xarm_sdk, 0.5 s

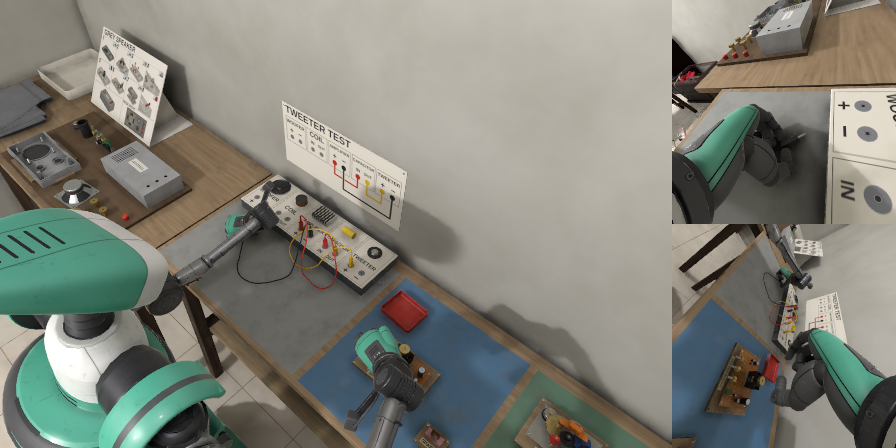R 437 -320 999, 49 0 -87, 15 98 9, 16, tips 17 25 106, 17 69 107, 6 43 74, -10 40 66, -21 39 60. L 559 316 796, 28 20 -94, 56 -83 -1, 5, tips 18 -31 106, 18 -58 108, 6 -43 74, -10 -40 66, -21 -39 59. Base. Camera 6 -599 1940, 49 47 -73, 70 -72 1
right.set_servo_cartesian([436.7, -320.2, 999.5, 174.3, 28.9, 168.4])
right.set_gripper_position(140)
right.move_thumb(17.3, 25.2, 106.0)
right.move_index(17.2, 68.9, 107.5)
right.move_middle(5.9, 43.3, 74.2)
right.move_ring(-10.2, 40.0, 66.0)
right.move_little(-21.5, 39.1, 59.9)
left.set_servo_cartesian([558.6, 315.5, 796.0, -179.7, -20.1, 33.8])
left.set_gripper_position(43)
left.move_thumb(17.8, -30.9, 106.2)
left.move_index(18.3, -58.2, 108.1)
left.move_middle(6.0, -43.4, 74.3)
left.move_ring(-10.3, -39.9, 66.0)
left.move_little(-21.2, -39.5, 59.4)
base.move(0.0, 0.0, 0.0)

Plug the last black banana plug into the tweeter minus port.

right.set_servo_cartesian([437.4, -319.7, 999.5, 174.4, 28.9, 168.4])
right.set_gripper_position(141)
right.move_thumb(17.3, 24.7, 105.8)
right.move_index(17.2, 68.7, 107.5)
right.move_middle(5.9, 43.3, 74.3)
right.move_ring(-10.2, 39.9, 65.9)
right.move_little(-21.2, 39.1, 59.9)
left.set_servo_cartesian([559.1, 316.1, 808.2, -179.5, -19.9, 33.7])
left.set_gripper_position(0)
left.move_thumb(18.0, -36.5, 104.5)
left.move_index(19.7, -53.0, 105.4)
left.move_middle(6.0, -43.4, 71.3)
left.move_ring(-10.3, -39.9, 63.0)
left.move_little(-21.2, -39.5, 57.4)
base.move(0.0, -0.1, 0.0)
